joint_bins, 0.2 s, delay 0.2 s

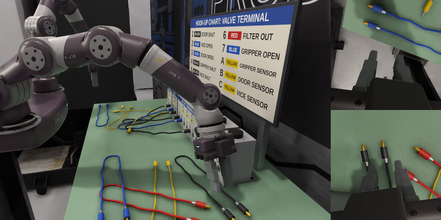R joints 19 58 10 56 -28 46 78, 588 -450 82, 8 -38 -92, -98 -20 -1, 30. L joints 52 9 14 124 -1 32 -41, 246 425 164, 0 1 -100, 18 -98 -1, 30. Torso joints 733. Base. Camera 345 -841 448, 23 91 -35, 97 -25 -1

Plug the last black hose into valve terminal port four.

129 141 128 119 125 123 131 81 128 128 128 128 128 128 128 81 128 128 128 128
